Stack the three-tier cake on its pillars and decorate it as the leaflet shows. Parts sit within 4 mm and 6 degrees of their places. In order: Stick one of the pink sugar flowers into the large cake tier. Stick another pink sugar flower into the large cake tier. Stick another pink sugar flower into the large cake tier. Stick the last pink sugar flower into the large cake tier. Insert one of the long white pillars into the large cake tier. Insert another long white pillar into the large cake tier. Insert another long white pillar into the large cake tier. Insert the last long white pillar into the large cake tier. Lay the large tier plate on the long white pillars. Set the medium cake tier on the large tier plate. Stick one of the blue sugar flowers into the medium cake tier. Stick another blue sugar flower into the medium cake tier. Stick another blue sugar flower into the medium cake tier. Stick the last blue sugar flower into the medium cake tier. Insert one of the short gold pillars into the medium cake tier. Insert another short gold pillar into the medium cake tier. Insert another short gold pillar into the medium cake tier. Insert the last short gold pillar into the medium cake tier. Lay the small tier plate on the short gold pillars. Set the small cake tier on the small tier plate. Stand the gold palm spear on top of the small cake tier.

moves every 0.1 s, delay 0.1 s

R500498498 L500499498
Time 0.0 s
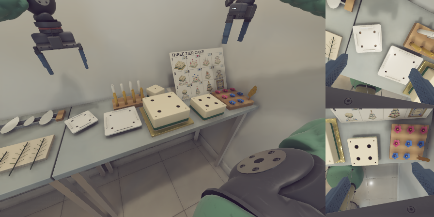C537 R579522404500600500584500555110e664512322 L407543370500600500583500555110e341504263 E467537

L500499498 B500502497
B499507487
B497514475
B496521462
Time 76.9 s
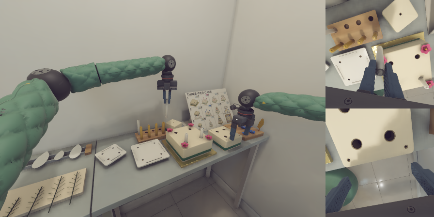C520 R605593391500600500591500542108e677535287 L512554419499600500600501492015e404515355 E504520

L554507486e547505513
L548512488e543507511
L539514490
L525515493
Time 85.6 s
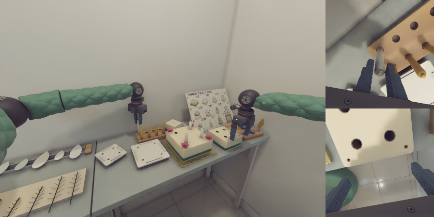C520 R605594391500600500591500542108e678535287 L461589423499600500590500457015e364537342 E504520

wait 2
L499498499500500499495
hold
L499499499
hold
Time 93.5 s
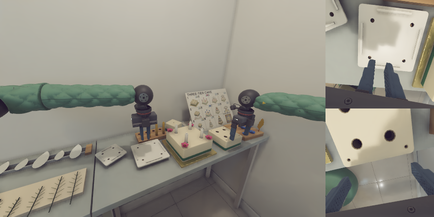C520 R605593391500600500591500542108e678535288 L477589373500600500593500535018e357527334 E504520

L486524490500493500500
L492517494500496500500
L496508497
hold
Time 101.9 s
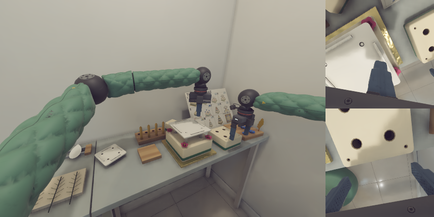C520 R604593391500600500591500542108e677534287 L554570408502600499594498465000e437523362 E504520

L527511518501519500500
L528513518501519500500e544516502
L528514518501520501500
L527515517501520501500
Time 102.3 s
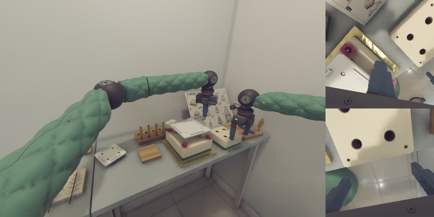C520 R604593391500600500591500542108e677534287 L566575416501600499580499440000e452528363 E504520

L528517517501519500500
L528518519501519500500
L528520518501520500500
L524520516501518500500
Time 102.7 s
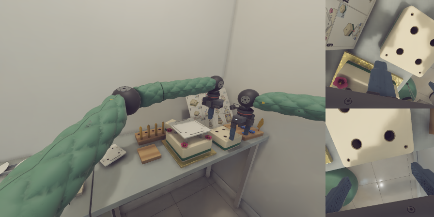C520 R604594391500600500591500542108e677534287 L578583424500600499560500420000e469535362 E504520

L521520513501515500500
L514518509501511500500e536517492
L508514505501507500500
L502508502
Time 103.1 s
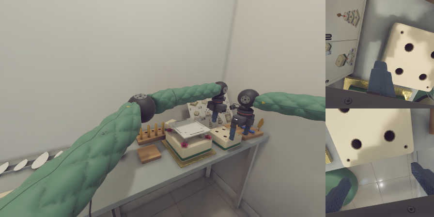C520 R604594391500600500591500542108e676534287 L585591429499600500543500410000e479540360 E504520

hold
hold
hold
L499498499
R499500499 L499500499
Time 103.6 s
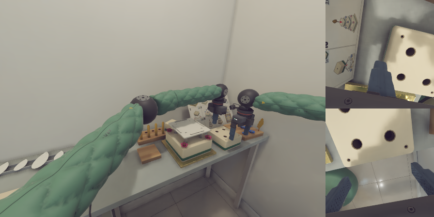C520 R604593391500600500591500542108e676534287 L586593430499600500542501409000e479541360 E504520

R500508500 L498507499
R500516501500499500500 L498515500500500499500
R500522500 L498521500
R499522500 L499521499
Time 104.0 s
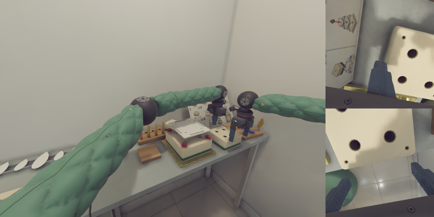C520 R604598391500600500591500543108e677537288 L586598431500600500542500409000e479544361 E504520

R499517499 L499517498
R499511499 L499510498
R498504501 L500504496
R497500503 L501500494
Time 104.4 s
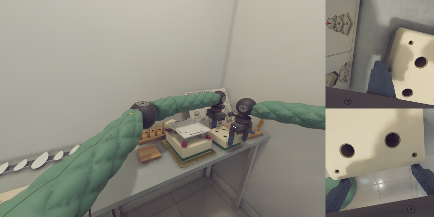C520 R604606391500600500590500543108e677539288 L586605430500600500542500409000e478548361 E504520

R496498504 L501499494
R497498504 L500498495e513504497
L500498496e512502496
Le514506497
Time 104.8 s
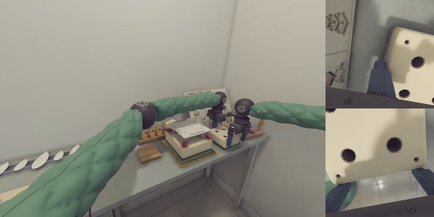C520 R603606393500600500590500543108e676539290 L586605429500600500542500409000e478547361 E504520

hold
hold
R498488501 L501488495
R498477501e496493504 L501477495
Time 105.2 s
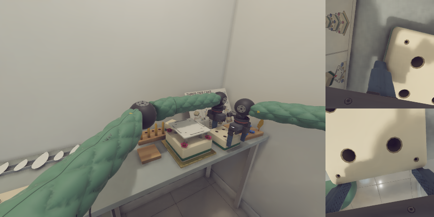C520 R603606393500600499590500543108e676539290 L587605429500600501542501409000e478547361 E504520

R497464501e495488504 L499464495
R495457500e495487504 L497457494
R492454499e494488506 L495454494
R489455499e492486508 L492455493
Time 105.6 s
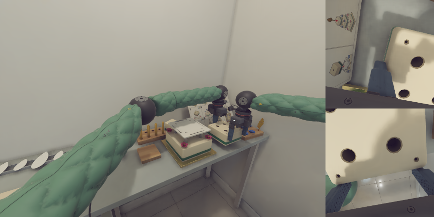C520 R603592393500600500590500543108e675533289 L586591429500600501542501409000e477538360 E504520

R484456498e491486509 L487457492
R479457497e489485511 L482456491
R474459495e488485512 L477460490e488483500
R470463494e487485514 L473463489
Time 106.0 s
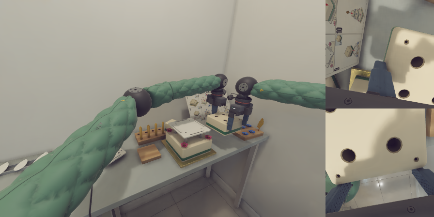C520 R597575391500600500590500543108e672526291 L580574427500600501542501409000e469529360 E504520

R466467493e485485516 L469467488
R463472492 L466471487
R461476492 L464476487
R459478492 L462477486
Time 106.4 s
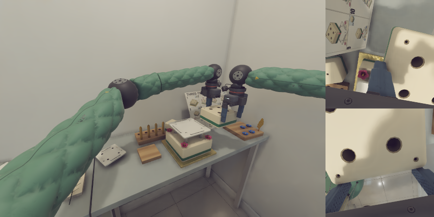C520 R584564388500600500590500543108e667519296 L567563424500600501542501409000e454523361 E504520

R459482491e481487519 L462481486e469496502
R458485490e480487519 L461484485e468496501
R456488490501501500500e479489521 L459488485e465499500
R455491490e478491522 L458491485e464502500
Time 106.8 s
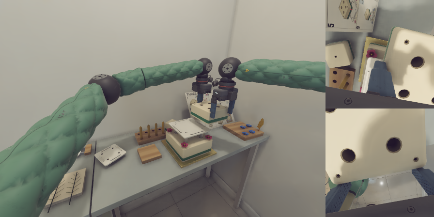C520 R568558384500600500591500543108e660513301 L551557420500600501542501409000e436520361 E504520

R455496491e478492523 L458496486e465504499
R457501491e477494523 L460500486e465507499
R463507492e480499521 L465507487e470510500
R471512494e485503518 L473511489
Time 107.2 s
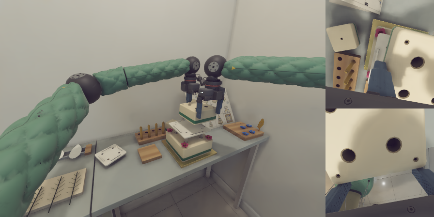C520 R551557379500600500591500542108e653510308 L534557416500600501542501409000e420521360 E504520

R481514496e489506515 L484513491
R491512499e493507511 L493512494
R497507500 L499507495
hold
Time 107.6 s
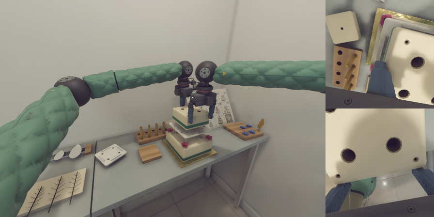C520 R545563378500600500591500542108e652511310 L528563414500600501542501409000e414523360 E504520

hold
hold
R497505502 L499504497
R497511503 L499511498
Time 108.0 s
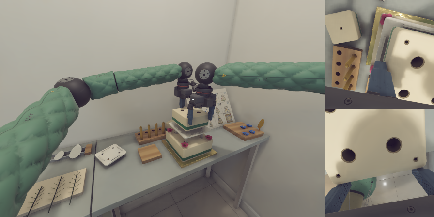C520 R545564378500600500591500542108e652511311 L528563414500600501542501409000e414524360 E504520

R498512503 L500512497
R498507502 L500508497
R498504500 L500503495
R498502500 L500502495
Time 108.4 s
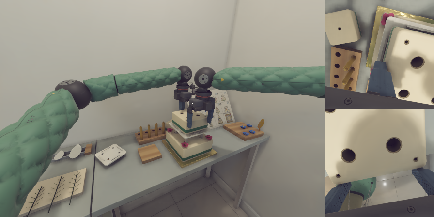C520 R544569378500600500591500542108e652513312 L528568414500600501542501409000e413526360 E504520

hold
R499499501
hold
hold
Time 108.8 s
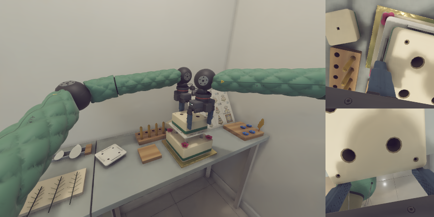C520 R545570378500600500591500542108e652514312 L528569414500600501542501409000e413527360 E504520

R499498500 L500498498
R500498497 L499498500
R501498494 L497498503
R502498492 L495498506
R502498494
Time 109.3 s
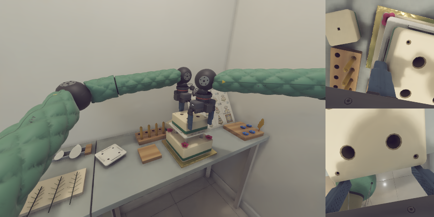C520 R545570377500600500591500542108e653514311 L527569416500600500542500409000e414527361 E504520

hold
hold
hold
R498486499e495494502 L499487499
R500472499 L498475500500499500500
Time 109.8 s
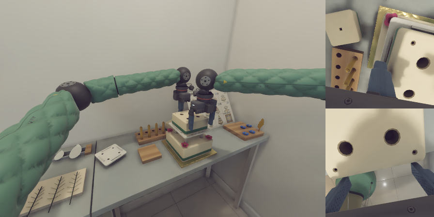C520 R546569376500600500591500542108e653513310 L527569416500600500542500409000e414527360 E504520

R505457502500502500500 L491465500500496500500e504486497
R515454506500506500460 L482464502500491500534e497485495
R529464514500512500460 L472473504500486500500e489491495
R542482521500517500460 L466488506500483500500e482501496
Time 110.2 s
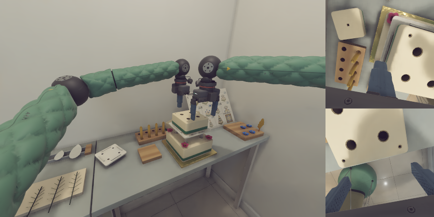C520 R550553378500600500593500537108e654507306 L522556417500600500550500413010e410520358 E504520

R550500525500520500460 L464500507500482500500e479505496
R551510525500520499463 L464504508500482500500e479505496
R551516524500520499500 L463506507500481500500e477506495
R549518523500520500500 L462507505500481500500
